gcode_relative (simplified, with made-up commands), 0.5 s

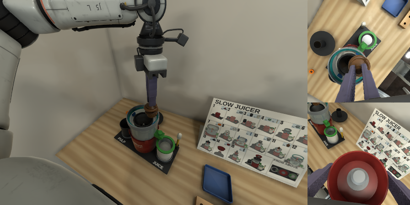R 296 -275 409, 44 36 -82, 64 -77 0, 123. L 415 185 349, 0 0 -100, -72 -69 0, 15. Base. Camera 147 39 584, 70 35 -62, 45 -89 0

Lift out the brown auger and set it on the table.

T1 G91 G1 X0.0 Y0.0 Z0.0 A0.0 B0.0 C0.0 S113.1
T2 G91 G1 X-26.5 Y-108.7 Z-22.5 A0.0 B0.0 C0.0 S9.0
